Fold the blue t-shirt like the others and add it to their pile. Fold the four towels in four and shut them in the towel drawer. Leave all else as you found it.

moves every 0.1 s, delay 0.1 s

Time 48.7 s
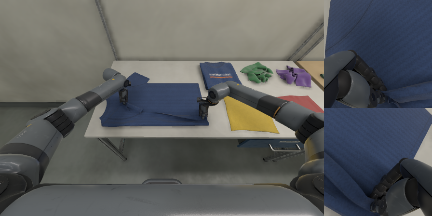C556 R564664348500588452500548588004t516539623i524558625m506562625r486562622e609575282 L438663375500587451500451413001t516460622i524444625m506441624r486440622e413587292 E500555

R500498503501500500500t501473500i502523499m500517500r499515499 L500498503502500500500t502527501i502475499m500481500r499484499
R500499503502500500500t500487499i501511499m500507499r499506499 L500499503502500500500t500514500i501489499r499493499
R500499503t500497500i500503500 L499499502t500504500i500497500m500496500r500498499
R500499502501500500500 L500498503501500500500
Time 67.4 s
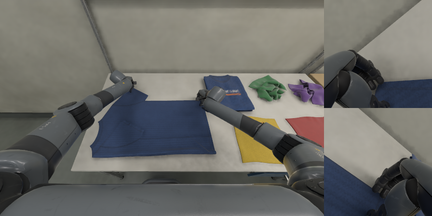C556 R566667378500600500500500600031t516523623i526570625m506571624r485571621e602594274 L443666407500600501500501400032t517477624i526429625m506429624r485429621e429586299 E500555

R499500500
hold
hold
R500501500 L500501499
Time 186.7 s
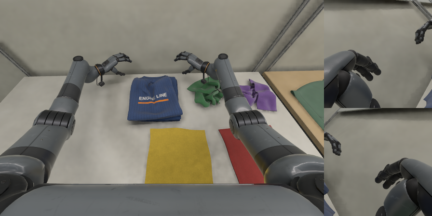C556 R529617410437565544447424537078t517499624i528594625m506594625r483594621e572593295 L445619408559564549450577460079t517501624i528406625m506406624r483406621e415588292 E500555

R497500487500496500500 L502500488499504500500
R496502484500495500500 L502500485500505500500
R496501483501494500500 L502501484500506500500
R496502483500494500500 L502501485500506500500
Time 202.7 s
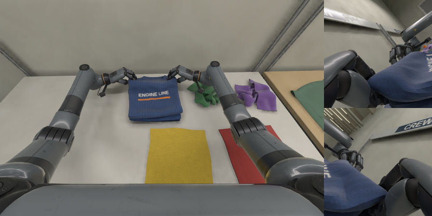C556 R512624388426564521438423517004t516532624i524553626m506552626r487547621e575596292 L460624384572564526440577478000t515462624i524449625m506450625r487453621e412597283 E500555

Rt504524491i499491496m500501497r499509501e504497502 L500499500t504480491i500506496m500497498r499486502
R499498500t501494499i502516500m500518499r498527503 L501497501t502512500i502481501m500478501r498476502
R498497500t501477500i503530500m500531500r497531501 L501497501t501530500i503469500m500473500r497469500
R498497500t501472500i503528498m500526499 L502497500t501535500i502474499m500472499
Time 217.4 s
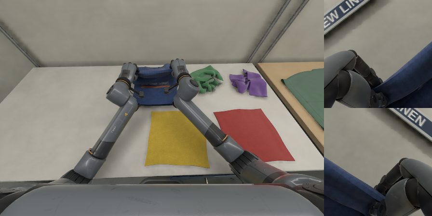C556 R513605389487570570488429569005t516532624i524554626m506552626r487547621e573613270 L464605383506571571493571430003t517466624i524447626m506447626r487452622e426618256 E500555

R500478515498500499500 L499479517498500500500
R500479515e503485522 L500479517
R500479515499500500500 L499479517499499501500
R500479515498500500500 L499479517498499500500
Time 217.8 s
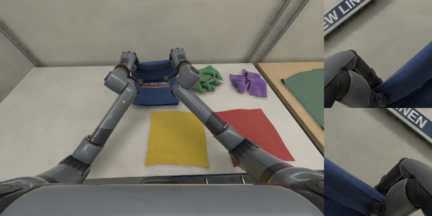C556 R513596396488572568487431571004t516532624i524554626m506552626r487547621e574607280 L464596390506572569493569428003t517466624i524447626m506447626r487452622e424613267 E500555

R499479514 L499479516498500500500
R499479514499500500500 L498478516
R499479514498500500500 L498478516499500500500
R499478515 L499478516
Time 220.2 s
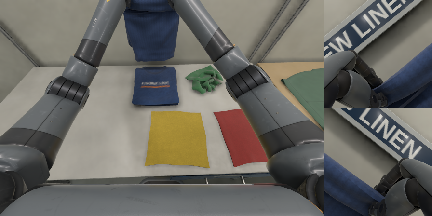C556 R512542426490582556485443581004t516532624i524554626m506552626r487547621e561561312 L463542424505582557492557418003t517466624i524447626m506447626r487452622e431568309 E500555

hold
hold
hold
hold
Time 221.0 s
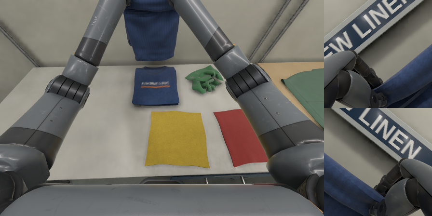C556 R512542426490582556485443581004t516532624i524554626m506552626r487547621e560561312 L463542424505582557492557418003t517466624i524447626m506447626r487452622e431568308 E500555

L500500500
R500501503 L499501504
R500504507 L499503508
R500507511 L499506511
R500509514 L499508514501501500500
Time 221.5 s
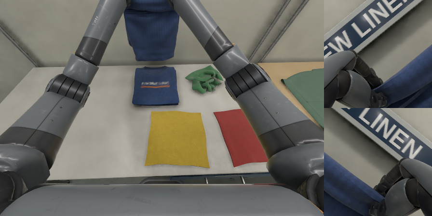C556 R512543428490582556485443581004t516532624i524554626m506552626r487547621e559560312 L463544426505582557492557418003t517466624i524447626m506447626r487452622e432567309 E500555

R500512515 L499511515
R499515514 L498514514
R499516511 L499516512
R500517508 L499517509501500500500
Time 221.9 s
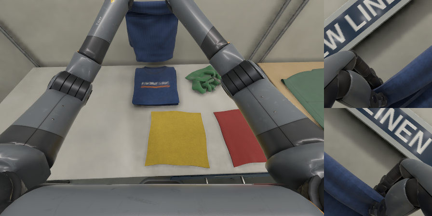C556 R512549435490582556485443581004t516532624i524554626m506552626r487547621e555559313 L462549433506582557491557418003t517466624i524447626m506447626r487452622e435565310 E500555

R500520506501500500500 L499519506
R500522505 L500521505502500500500
R501521503501500500500 L500521503
R500518500502500500500 L500520500501500500500
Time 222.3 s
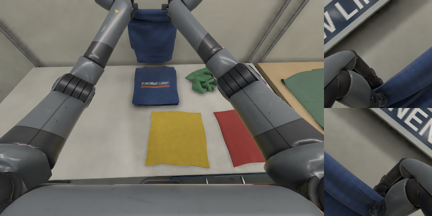C556 R512558438490581557485442580004t516532624i524554626m506552626r487547621e554562312 L462558436506581558491559419003t517466624i524447626m506447626r487452622e435569309 E500555

R501517494 L500517494501500500500
R501515489501500501500 L501516489501500500500
R502515484501500501500 L501515484502500500500
R501514482502500500500 L501515481
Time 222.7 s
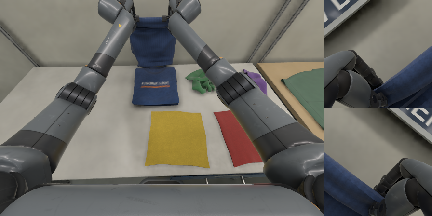C556 R512566435489580559486440579004t516532624i524554626m506552626r487547621e558571309 L462566433506580560492560420003t517466624i524447626m506447626r487452622e433578305 E500555

R502513481 L500515480501500500500
R502513480501500500500e516521489 L501514480
R501514481501500501500i498472486e515520488 L501515481501500500500
R501514483501500501500 L501514483e491517486
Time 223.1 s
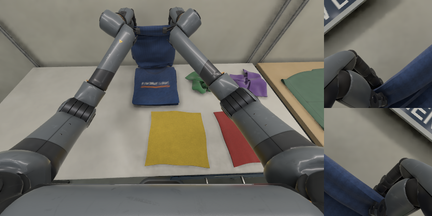C556 R512572426489579561486438577004t516532624i524554626m506552626r487547621e564581305 L463572424506579561492562422003t517466624i524447626m506447626r487452622e430588299 E500555

R501514483501500500500 L501515483501501500500
R501514483501500500500t507547476m500483491 L501514484502501500500
R501514483501500500500 L501514483
R501513483502500500500 L501513483501500500500
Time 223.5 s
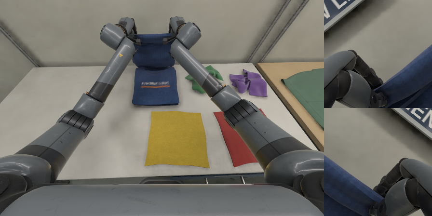C556 R513578419489578562486437576004t516532625i524553626m506552626r487547621e568589299 L463578417506577563492564423003t517466624i524447626m506447626r487452622e427595292 E500555

R501513483t507547475 L501514483501500499500
R501513483501500500500 L501514482501500499500
R501513482501500500500 L501514482501500500500
R501513482501500500500 L501513482502500500500
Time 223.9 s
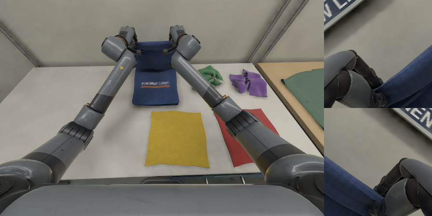C556 R513584411489576564486435575004t516532625i524553626m506552627r487547621e570596293 L463584409507576565492565425003t517466624i524447626m506447626r487452622e426602285 E500555

R501513482502500501500 L501513482
R501512483 L501513483501500500500
R501513483501500500500 L501513483501501500500
R501513483501500500500 L501513482502501500500
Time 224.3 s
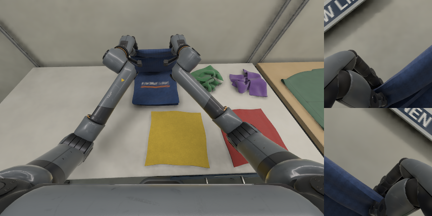C556 R513590404488574566487433573004t516532625i524553626m506552627r487547621e572603286 L463590402507574567493567426003t517466624i524447626m506447626r487452622e425608277 E500555

R501513482501500500500 L501514482
R501512482502500500500e506511483 L501514482501500500500
R501513482 L501513483501500500500
R501514483501500500500 L501514483502500500500
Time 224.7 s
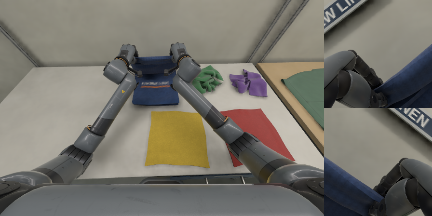C556 R514596396488573567487431572004t516532625i524554626m506552627r487547621e574608278 L463596394507573568492569428003t517466624i524447626m506447626r487452622e425613268 E500555

R501513483502500500500 L501514483
R501514483 L501514482501500500500
R501514483501500501500t507547475 L501513483502500499500e500507479
R501514483501500501500 L501514483e501507479
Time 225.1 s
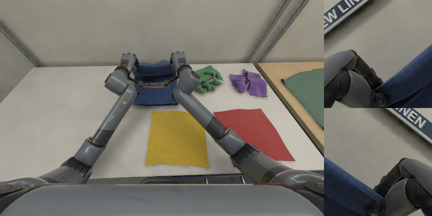C556 R514602388488571569487430570004t516532625i524554626m506552627r487547621e575613269 L464602387507571570492570429003t517466624i524447626m506447626r487452622e426617258 E500555

R500514483501500500500 L500514483501500500500
R500514483502500500500 L500514483501500500500
R501514483 L501514483502500500500
R501514483501500500500 L501514483
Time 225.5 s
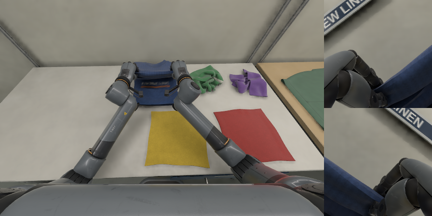C556 R514608381487570571488428568004t516532625i524554626m506552627r487547621e574617260 L464608379507570572493572431003t517466624i524447626m506447626r487452622e429620248 E500555

R501514483501500500500 L501514483501501500500
R501514484502500500500e500505479 L501514484502501500500
R501514484 L500515484e507503477
R501515483501500501500 L500515483501500499500e502501479
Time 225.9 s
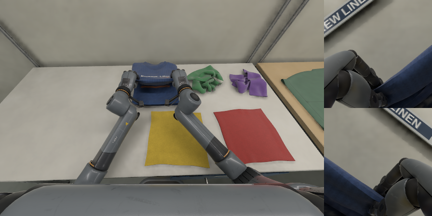C556 R515614374488568572488427567004t516532625i524554626m506552627r487547621e574619251 L464614372507568573492574433003t517466624i524447626m506447626r487452622e432622238 E500555

R501514483501500501500 L501514483501500499500e501500480
R500515484502500500500 L501515483502500500500e504500479
R501515484 L501515484502500500500e508500479
R501515484501499500500 L501515485e511500479
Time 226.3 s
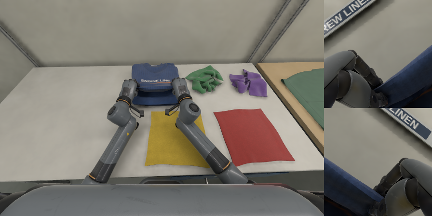C556 R515620367487566574488425565004t516532625i524554626m506552627r487547621e571621241 L465620365507566575493575434003t517466624i524447626m506447626r487452622e434622229 E500555

R501514485 L501514486501500499500e515500480
R501513487501500500500 L501512487502500499500e520499481
R500509490 L500509490e523499484
R500507493501500501500 L500507493
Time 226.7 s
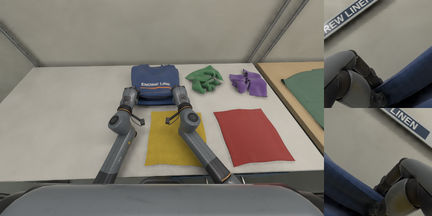C556 R515626360487565575488424564004t516532625i524554626m506552627r487547621e569622233 L465626359508564576494577436003t517466624i524447626m506447626r487452622e442622221 E500555

R501504496 L501503496
hold
R500500500
hold
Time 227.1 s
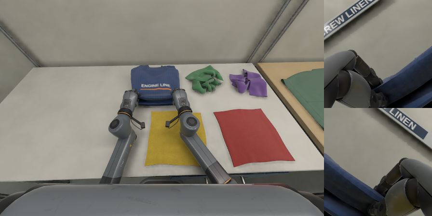C556 R515627359486564575489424563004t516532625i524554626m506552627r487547621e569622232 L465627357508564576494577436003t517466624i524447626m506447626r487452622e445621220 E500555

hold
L500500500
Rt506543479i498475488m500486491r500498498 Lt506459479i498525488m500512493r500504497
Rt503522492i499493496m500501497r499511501 Lt503479491i499507496m500498497r499492500
R500499500t501494499i502517501m500517499r498523502 L500499499t500507499i502482501m500481499r498476501
Rt501481499i502525499m500525499r497529500 L500498499t500521500i502475499m500476500r498474500
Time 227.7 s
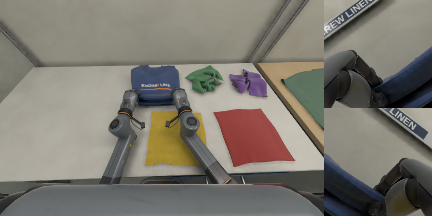C556 R515627359486565575489424564008t517534624i524558626m506559626r486558622e569622232 L465627357508564576494577436007t517465623i524442626m506440625r486442622e445621220 E500555

R500498499t500476499i502524498m500523498r498522499 Lt500526500i502476498m500479499r498479499
Rt500483500 L500498500t500518500m500488499
R500499500t500494500i500505499m500505499 L500499499t500507499i500495499m500496499r499494499
R500499500500500499500i500499500 L500500499t500505500
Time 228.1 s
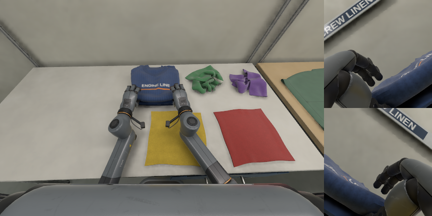C556 R515626359486564575489424563051t517514623i527581624m506581624r485579621e569622232 L465626357508564576494577436050t517485623i527419624m506419624r485421621e444621220 E500555

Li500501500
R500499500i500499500m500499500 L500499500
L500499499
R500499500t500501500 L500499499
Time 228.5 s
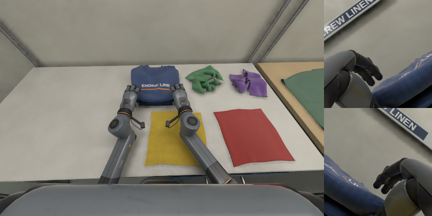C556 R515626359487565575488424563051t517513624i527580624m506580624r484580621e569622232 L465626357508564576494577436051t517487623i527420624m506419624r484420621e443621220 E500555

R500499498 L500499498
R501500496 L500500496t499502500
R501501493 L500500494
R501501491 L500500491
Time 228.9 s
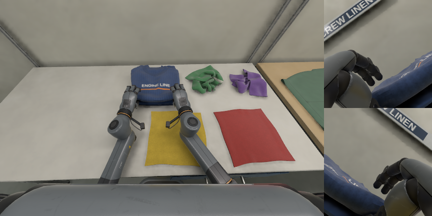C556 R516626357487565575488424563050t517513624i527580624m506580624r484580621e570622230 L465626355508564576494577436053t517489623i527420624m506419624r484420621e443621218 E500555

R501500488 L500500488t500499500
R501500486 L500501486t500498500
R501501486 L500501486
R501500486 L500500486
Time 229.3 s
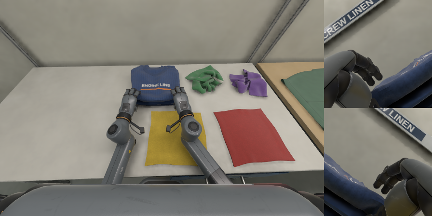C556 R516626352487565575488424563050t517513624i527580624m506580624r484580621e570621225 L465626349507564576494577436051t516487623i527420624m506419624r484420621e448619211 E500555

R501500486 L500499486
R501499486 L501499486
R500498486499500500500 L501498486499500500500
R501496486 L501496485498501500500
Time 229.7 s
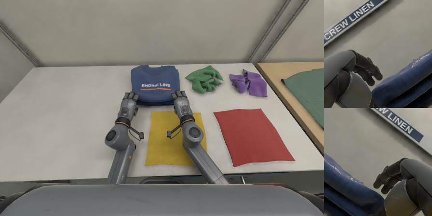C556 R516626345486565575488424564050t517513624i527580624m506580624r484580621e571619219 L465626343507565576493576436051t516487623i527420624m506419624r484420621e451617205 E500555

R500495486498500499500 L500495486
R499493487 L499494487499500500500
R501492489498500500500 L500492489498499500500
R502491491497501500500 L501492490497500501500e454496501
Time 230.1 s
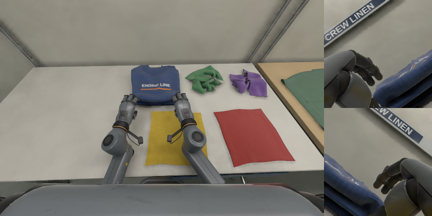C556 R517623340487567573488426566050t517513624i527580624m506580624r484580621e572618214 L465623338507567574493575434051t516487623i527420624m506419624r484420621e442615201 E500555

R500490491496501499500 L500491491496500501500
R499488492496500499500 L498490492495500500500
R500487494496500499500 L499488493495500500500
R501487495496500499500 L501487494496500501500
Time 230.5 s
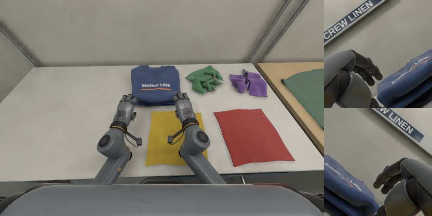C556 R517618336488571569487430570050t517513624i527580624m506580624r484580621e576617214 L465618334507571570493570429051t516487623i527420624m506419624r484420621e424613203 E500555

R500489496497500500500 L501489496497500501500
R500491497498500500500 L500492498497500501500
R499494498498500499500 L500494499
hold
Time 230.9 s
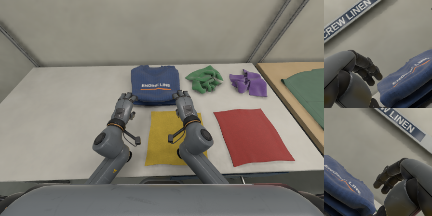C556 R517614334488574566486433573050t517513624i527580624m506580624r484580621e578617216 L466615332507574567492567426051t516487623i527420624m506419624r484420621e418612206 E500555

hold
hold
hold
B500500502
B499500508
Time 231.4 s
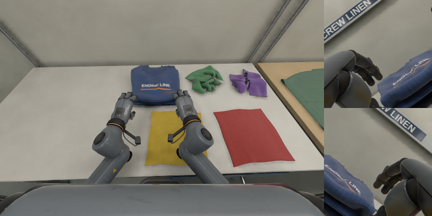C556 R517614334489574566486433573050t517513624i527580624m506580624r484580621e578617217 L466614332507574567492567426051t516487623i527420624m506419624r484420621e418612206 E500555

B498500518
B498500529
L499500499 B497500538
L498500499 B496500547
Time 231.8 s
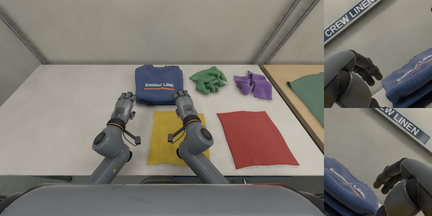C556 R517614334488574566486433573050t517513624i527580624m506580624r484580621e578617218 L465614332507574567492567426051t516487623i527420624m506419624r484420621e418612205 E500555

R499499500 B495500554
B495500561
B494500567
B494500573
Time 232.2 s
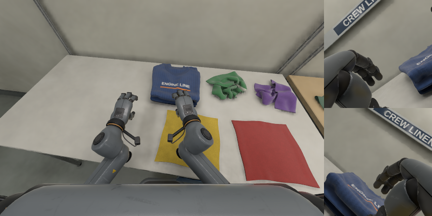C556 R516614334489574566486433573050t517513624i527580624m506580624r484580621e578617218 L465614332507574567492567426051t516487623i527420624m506419624r484420621e418611203 E500555

L500500500500499500500 B493500577
R499500500 B493499579
B493499580
B493499581
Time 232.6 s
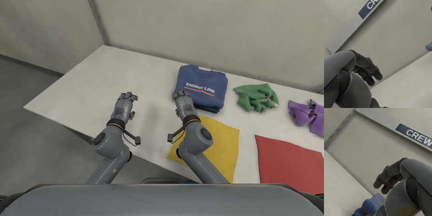C556 R516614334489574566486433573050t517513624i527580624m506580624r484580621e578617219 L465614332506574567493567426051t516487623i527420624m506419624r484420621e419612203 E500555

B493499580
B493499578
B493499574
B494500569
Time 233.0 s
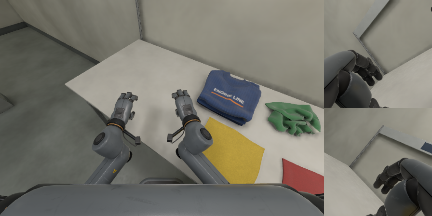C556 R516614334489574566486433573050t517513624i527580624m506580624r484580621e578617218 L465614332506574567493567426051t516487623i527420624m506419624r484420621e419612203 E500555

R501500500 B494500564
B495500557
B496500549
B497500541
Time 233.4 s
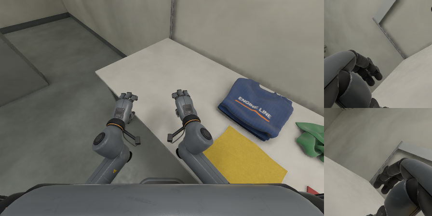C556 R516614335489574566486433573050t517513624i527580624m506580624r484580621e578617218 L465614332506574567493567426051t516487623i527420624m506419624r484420621e418612204 E500555

R501500500 B497500532
B498500523
L501500500 B499500513
R501500500 L502500501500501500500 B498500504
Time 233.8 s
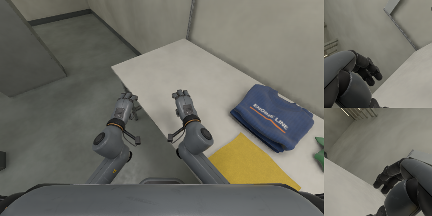C556 R517614335489574566486433573050t517513624i527580624m506580624r484580621e578617217 L465614332506574567493567426051t516487623i527420624m506419624r484420621e418612206 E500555

L501500501 B491500499
B479500499
B467500500
B457500500
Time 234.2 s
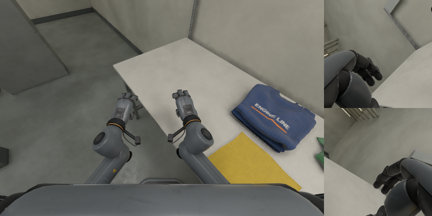C556 R517615334489575565486434574050t517513624i527580624m506580624r484580621e578617213 L465615332507574566492567426051t516487623i527420624m506419624r484420621e418611202 E500555

B448500500
B442500501
B438500501
B435500501
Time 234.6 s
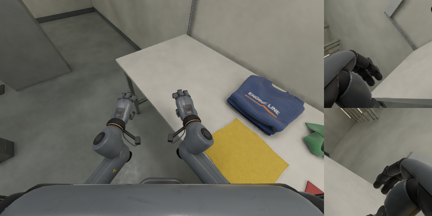C556 R517614334489575566486433573050t517513624i527580624m506580624r484580621e578617213 L465615332507574567492567426051t516487623i527420624m506419624r484420621e418612202 E500555

B436500501
B439500501
B446500501
B454500500
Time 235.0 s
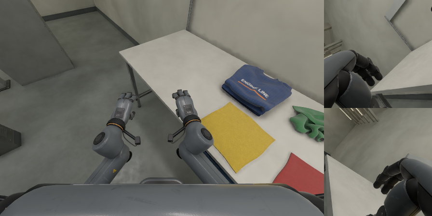C555 R517614335489574566486433573050t517513624i527580624m506580624r484580621e578617215 L465614333507574567492567427051t516487623i527420624m506419624r484420621e418612204 E500555

B464500500
B475500500
B486500500
B495500498
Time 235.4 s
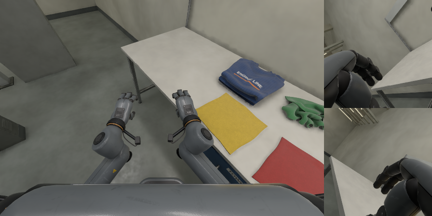C555 R517614335489574566486433573050t517513624i527580624m506580624r484580621e578617217 L465614333507574567492567427051t516487623i527420624m506419624r484420621e418612206 E500555

B499500491
B499500480
R501500499 L501499500 B498500468
B497500458
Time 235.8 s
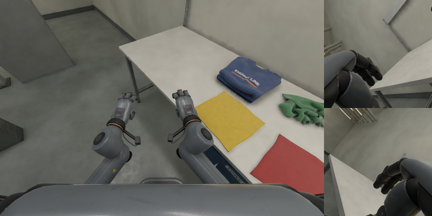C556 R517614334489575566486433573050t517513624i527580624m506580624r484580621e578617215 L465615332507574567492567426051t516487623i527420624m506419624r484420621e418612207 E500555

B495500449
L501501500 B494500442
R501500500 B494500436
B494500430
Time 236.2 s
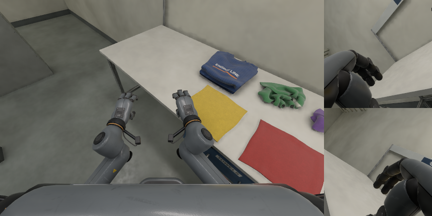C556 R517614334489574566486433573050t517513624i527580624m506580624r484580621e578617214 L466614332507574567492567426051t516487623i527420624m506419624r484420621e418612208 E500555

B493500426
B493500423
L500499500 B493501421
B492501420
